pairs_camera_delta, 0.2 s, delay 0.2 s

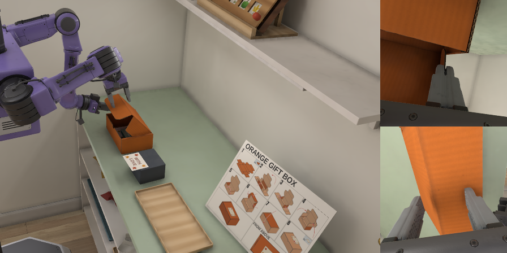R -306 -111 1789, 12 78 62, -88 37 -30, 64. L -365 -87 1884, 75 13 64, -54 -44 72, 2. Base. Camera 1874, 9 -84 -53

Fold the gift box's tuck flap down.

R: position x=+2 y=-2 z=-1 rotation rx=+0.1 ry=+0.2 rz=-0.2 grip=-1 | L: position x=+0 y=+0 z=+0 rotation rx=+0.3 ry=-0.1 rz=-0.4 grip=-2 | base forward=+0 left=+0 turn_left=+0.0
